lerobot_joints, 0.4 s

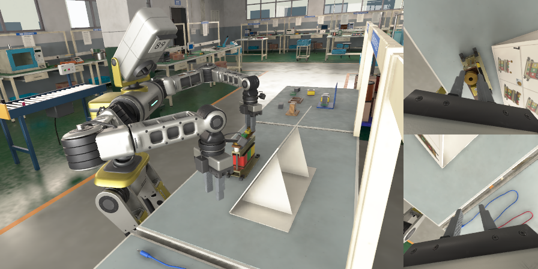R joints 123 76 -116 110 -81 93 -11, 382 -371 191, 0 0 -100, 68 -73 0, 38. L joints 101 42 -101 91 98 -86 -96, 487 204 158, 0 0 -100, 57 -82 0, 27. Torso joints 388. Base. Camera 468 -997 612, -16 91 -37, 99 15 -6
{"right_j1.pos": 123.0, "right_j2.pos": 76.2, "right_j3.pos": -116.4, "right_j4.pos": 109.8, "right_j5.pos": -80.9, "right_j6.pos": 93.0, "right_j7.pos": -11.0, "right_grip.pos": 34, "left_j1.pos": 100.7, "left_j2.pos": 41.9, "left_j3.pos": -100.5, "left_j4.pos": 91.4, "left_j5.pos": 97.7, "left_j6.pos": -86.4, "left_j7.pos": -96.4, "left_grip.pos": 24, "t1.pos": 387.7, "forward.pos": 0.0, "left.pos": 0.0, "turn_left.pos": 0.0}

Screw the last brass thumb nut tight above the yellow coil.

{"right_j1.pos": 123.0, "right_j2.pos": 76.2, "right_j3.pos": -116.4, "right_j4.pos": 109.8, "right_j5.pos": -80.9, "right_j6.pos": 93.0, "right_j7.pos": -11.0, "right_grip.pos": 34, "left_j1.pos": 100.7, "left_j2.pos": 41.9, "left_j3.pos": -100.5, "left_j4.pos": 91.4, "left_j5.pos": 97.7, "left_j6.pos": -86.5, "left_j7.pos": -96.2, "left_grip.pos": 34, "t1.pos": 387.8, "forward.pos": 0.0, "left.pos": 0.0, "turn_left.pos": 0.0}
